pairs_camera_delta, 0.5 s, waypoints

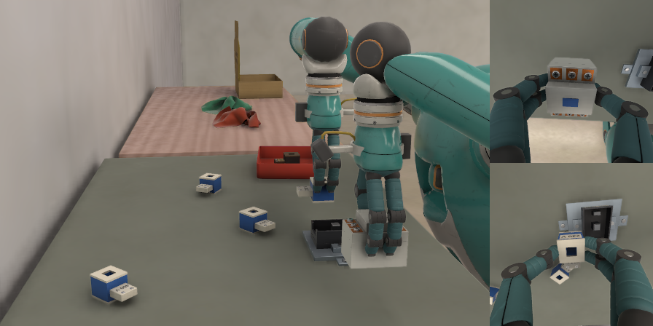R 131 28 1005, 1 97 25, 5 25 -97, 29, tips 0 -23 145, 12 23 146, -12 23 146. L 168 93 770, 2 97 24, -7 -24 97, 47, tips 0 32 145, 12 -32 146, -12 -32 146. Base. Camera 1237, -1 -97 -26

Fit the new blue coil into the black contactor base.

R: position x=+18 y=+28 z=-44 rotation rx=-0.5 ry=-0.9 rz=-0.3 grip=-15 thumb thumb_x=+0 thumb_y=+20 thumb_z=-8 index index_x=+0 index_y=-17 index_z=-5 middle middle_x=+0 middle_y=-17 middle_z=-5 | L: position x=+0 y=+0 z=+0 rotation rx=+0.1 ry=+0.0 rz=+0.0 grip=-15 thumb thumb_x=+0 thumb_y=-31 thumb_z=-11 index index_x=+0 index_y=+26 index_z=-8 middle middle_x=+0 middle_y=+26 middle_z=-7 | base forward=+0 left=+0 turn_left=+0.0
